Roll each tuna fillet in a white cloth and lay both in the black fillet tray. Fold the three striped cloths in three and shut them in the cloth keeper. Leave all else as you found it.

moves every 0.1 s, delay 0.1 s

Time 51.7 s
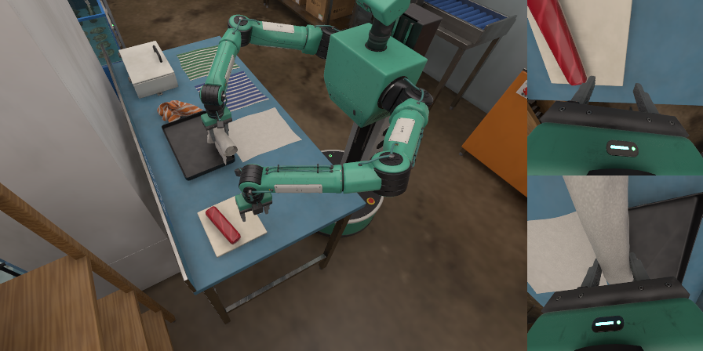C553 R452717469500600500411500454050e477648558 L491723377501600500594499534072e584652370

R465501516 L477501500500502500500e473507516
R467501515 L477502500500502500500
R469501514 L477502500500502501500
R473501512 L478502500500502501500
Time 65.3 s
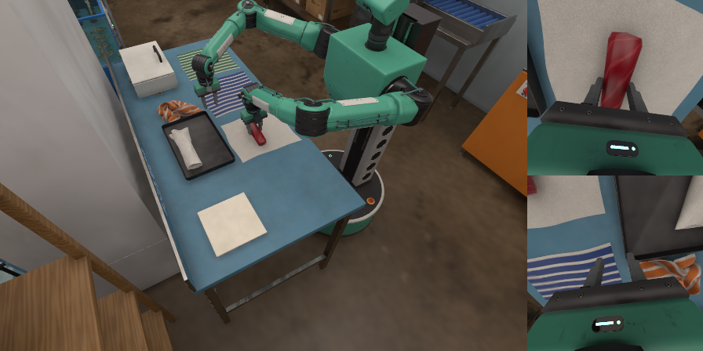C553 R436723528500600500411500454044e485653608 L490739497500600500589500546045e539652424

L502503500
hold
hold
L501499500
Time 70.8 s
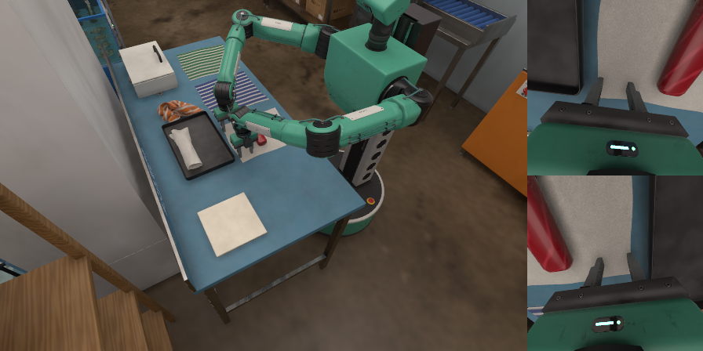C553 R458741507500600499411499454044e479659594 L480743466500600500589500546044e546657407

R503500501 L504501501
R503500502500500500496 L504501501501500500495
R504500502 L504501501
R504500501500500500496 L504501501500500499495
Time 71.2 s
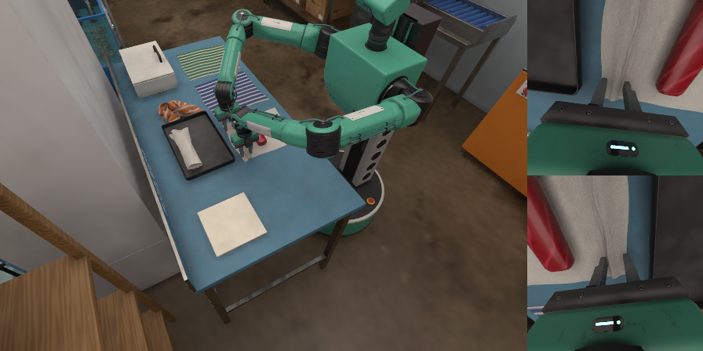C553 R459741508499600500411499454030e479659594 L481743466500600500589500546030e546657407

R503500501 L504501501
R503500501500500499495 L504501501500500500496
R503500501 L504501501
R503500501500500500496 L504501501501500500495
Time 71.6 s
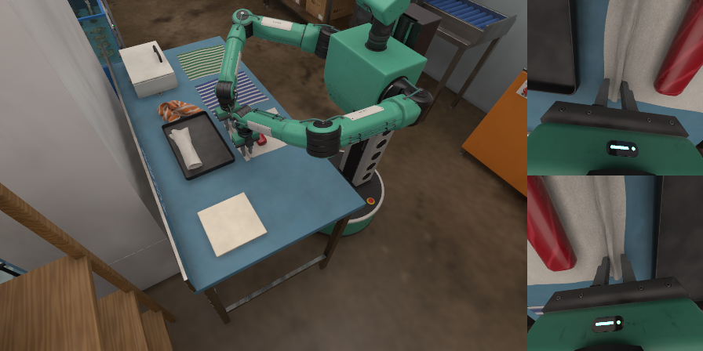C553 R459741508500600499411500454021e479659595 L481743466500600499589501546021e546657407

R504500501 L504500501
R504500501501500500496 L504501501500500499496
R503500501 L504501501
R503500501500500500496 L504501501500500500496
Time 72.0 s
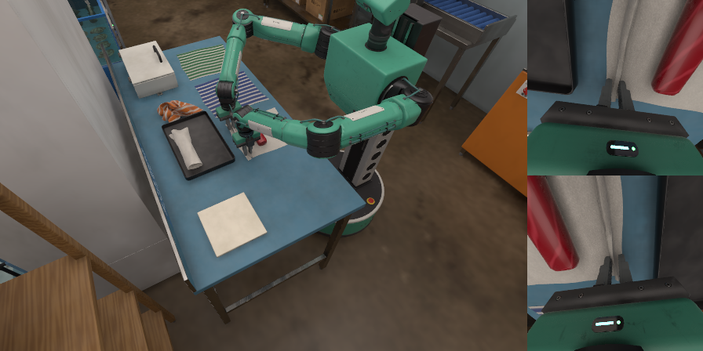C553 R460741508500600500411500454013e479659596 L482743467500600500589500546013e546657407

R504500502 L504501501
R504500501500500500497 L504501501501500500497
R503500501 L504500501
R503500501 L504501501
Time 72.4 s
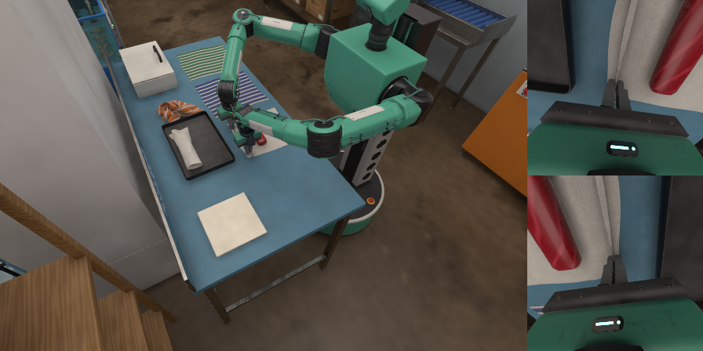C553 R461741509500600500411500454002e480659596 L483743467500600500589500546005e547656406

R503500501 L504502501
R503500502 L504501501
hold
hold
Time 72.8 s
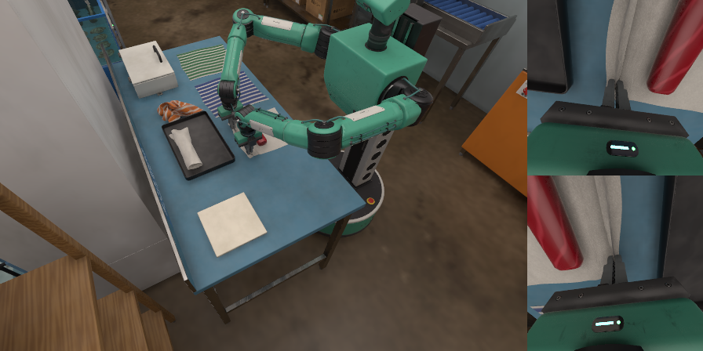C553 R462741509500600500411500454002e480659597 L484743468500600500589500546004e547656406

R501500500
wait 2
R502496501500500501500 L502497500499500500500
R503492501499500502500 L503493500498500501500
R504489501498500503500 L503489501498500503500e501489501
R505487502498500504500 L504486501498500504500e502485501
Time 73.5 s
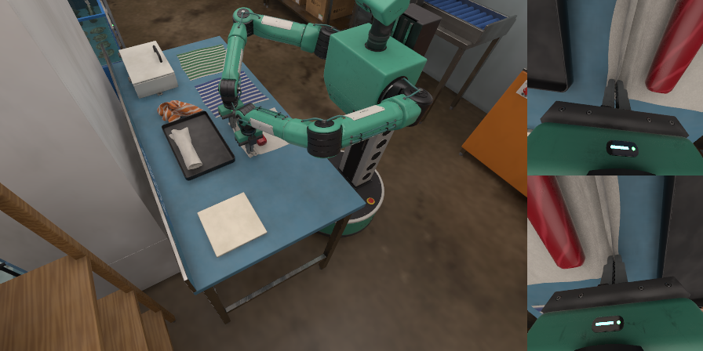C553 R463740510498600499411498454002e480658598 L485741468499600499589502546004e547655406

R506486502498500505500 L505486501498500505500e503487499
R506488502497500506500 L506488502497500506500
R506489502497500507500 L506489502496500507500
R507489503496500507500e505494511 L507489503496500507500
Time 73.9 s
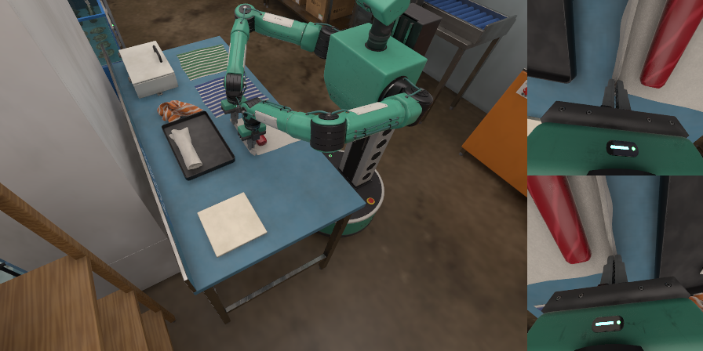C553 R465735511490599495412489454002e482656602 L486736469490599495588511546004e548649406

R508489504496500508500 L508490503496500508500
R509491504496500509500 L509491503495500509500
R509492503495500509500 L509492504495500509500
R509493504495500509500 L509493504495500509500
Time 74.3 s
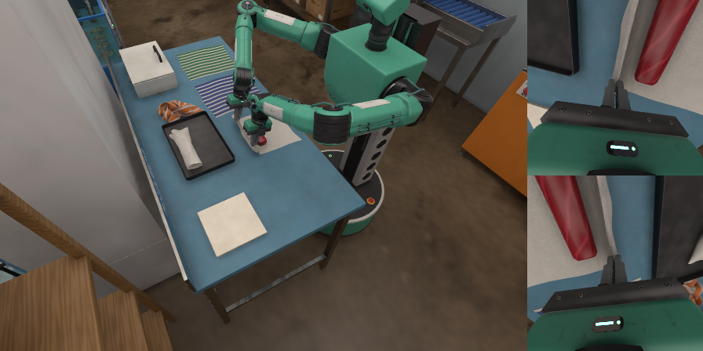C553 R468731512478597489414475456002e485654608 L489732471478597489586525545004e550642406

R509494504495500509500 L509494504495500509500
R510494504495500510500 L510494504495500510500e499486511
R510495504495500510500 L510496504495500510500
R510496504495500509500 L510496504495500509500
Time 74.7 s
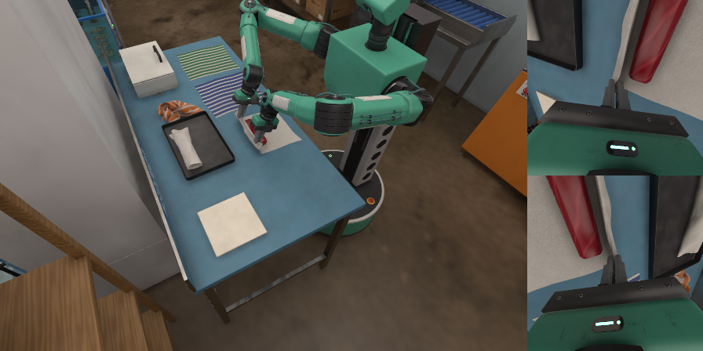C553 R471728514464591482419460458002e487655614 L493730472464592482581540542004e550636409

R510498505495500509500 L510498504495499509500
R510499505495500509500 L510499504494499509500
R510500505495500509500 L510501505495500509500
R509501504496500509500 L510502505495500509500
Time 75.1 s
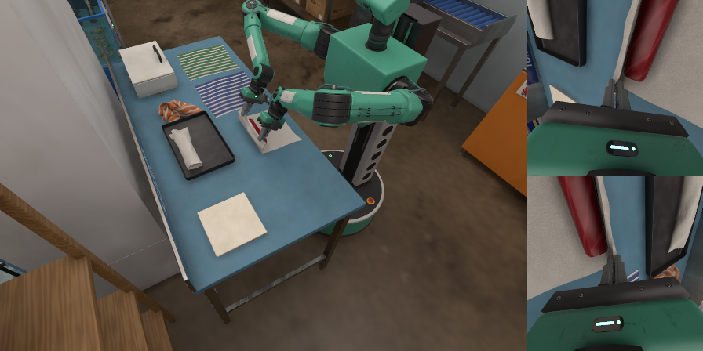C553 R475728516452584475425446462002e490658618 L497729474452584475575554539004e549632414

R509502504496500508500 L510502503496500508500
R509502504496500507500e503507504 L509503503496500507500
R509503504497500506500e501504502 L509503504497500506500
R508503503498500505500e500506501 L508503504497500505500
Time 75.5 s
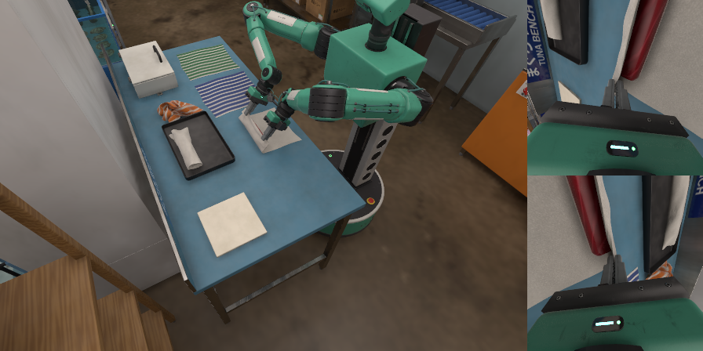C553 R479729518443576470432436465002e491661621 L500731476443576470568565535004e547632419

R507504503498500505500e500506501 L507504503498500504500
R507505503498500504500e501509502 L507506502498500503500
R506502502498500503500e501505501 L506503502498500503500
R505502501499500502500e500505501 L505502501
